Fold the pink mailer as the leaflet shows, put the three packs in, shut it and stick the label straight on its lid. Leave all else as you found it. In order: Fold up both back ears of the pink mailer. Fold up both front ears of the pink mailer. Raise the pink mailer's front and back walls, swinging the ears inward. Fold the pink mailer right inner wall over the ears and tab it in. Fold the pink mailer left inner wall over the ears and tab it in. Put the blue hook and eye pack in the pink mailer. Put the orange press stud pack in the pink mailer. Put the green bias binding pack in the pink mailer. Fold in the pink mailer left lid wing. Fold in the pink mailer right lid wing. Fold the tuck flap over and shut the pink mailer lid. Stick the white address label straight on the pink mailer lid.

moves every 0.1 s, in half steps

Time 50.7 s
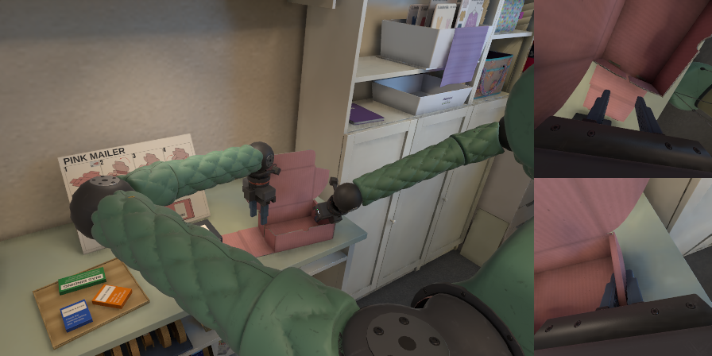C529 R554690521475578558592500539012e680588489 L500673493503600498565497424045e434596387

R504496498502504500500 L469498494500466500505
R510500499500510500500 L471502507500472500500
R514500502500514500500e486506504 L472502521500478498506
R519500504500518500500e482506502 L476506533498482498500
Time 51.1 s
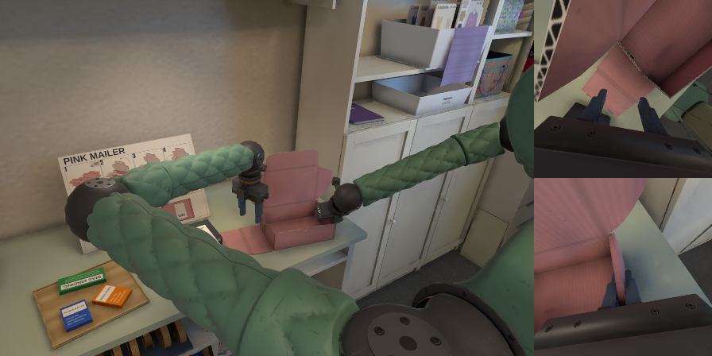C529 R556690521480578560595500532009e680588489 L494674496504600498579496439056e432596386

R518500502500522500500 L477506541500484500500e526518533
R520498502500524500500 L479508547500486500500e531516537
R518498502500522500500 L480502551500486500504e535514540
R518500500500522498500 L483512546500484500500e537522544
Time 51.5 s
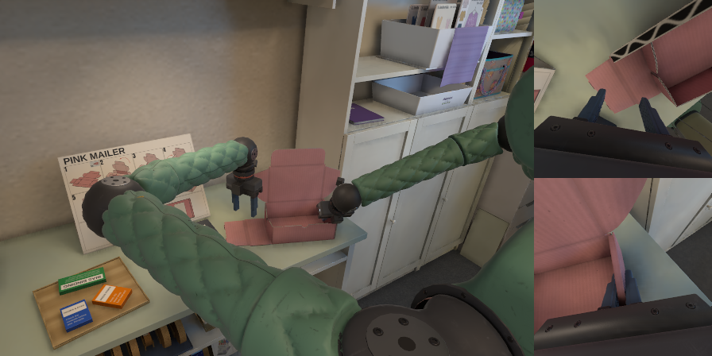C529 R560690522490578562599501516009e679588489 L489676507504600497586495448060e437598391

R516498500500520498500 L485510546502482500500e537520542
R512498499500516500500 L484512538502480500500
R508498499502514500500 L486510532500476500500
R506500499502512498500 L484514520500472500500
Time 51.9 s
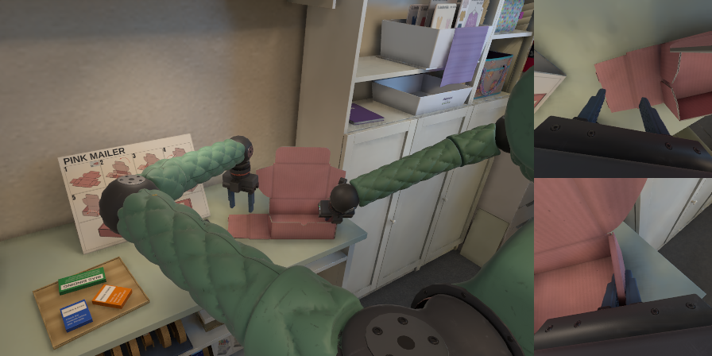C529 R563690522497578563600500504009e678589490 L486679515505600498593495464060e442600397

R504500500500508498500 L483514512500468500500
R504504500 L480518504500466500500
R502508498500502500500 L480520500500464500500e511518509
R502514498 L481530496500470500500
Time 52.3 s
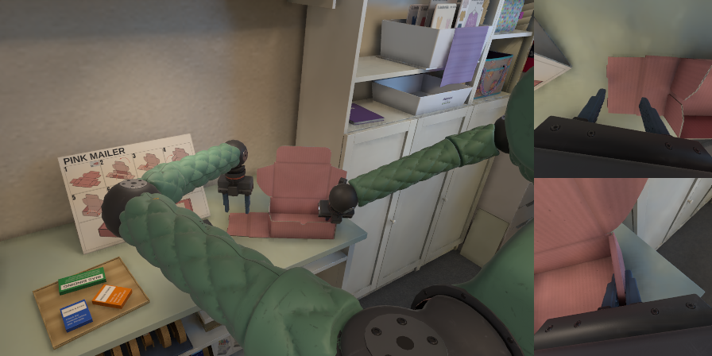C529 R563690522498578563600500502009e677590490 L482683516505600499599494489060e442603397

R502518498 L488540497500478500500
R502520498 L494540499500488500500
L498530500
L500514498
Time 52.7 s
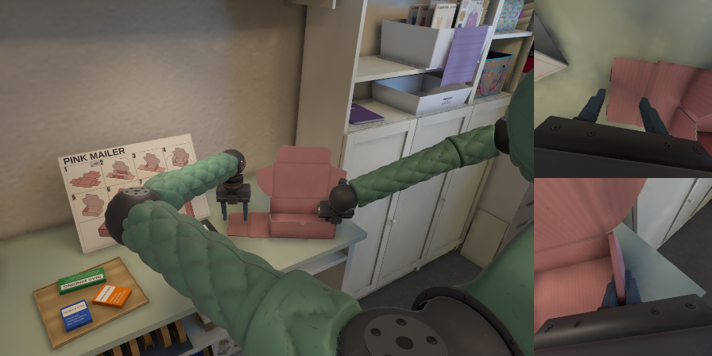C529 R563690522498578563600500502009e677591490 L481691516506600499600494497060e443607397

L500502498
hold
hold
L503510492500498500500
L505522487500496500500
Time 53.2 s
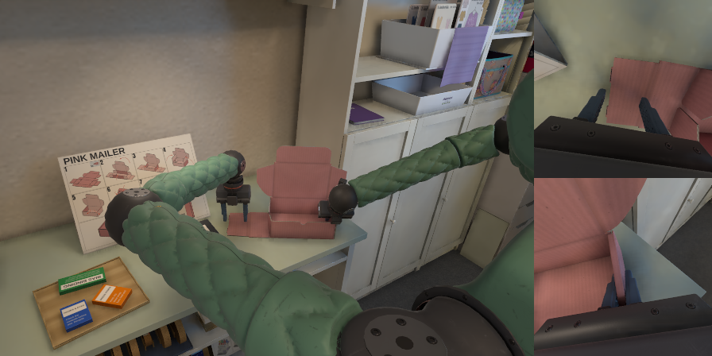C529 R563690522499578563600500502009e677591490 L481692516506600500600494497060e443608397

L507518489
L507506495
L510502499
L514502498e516506514
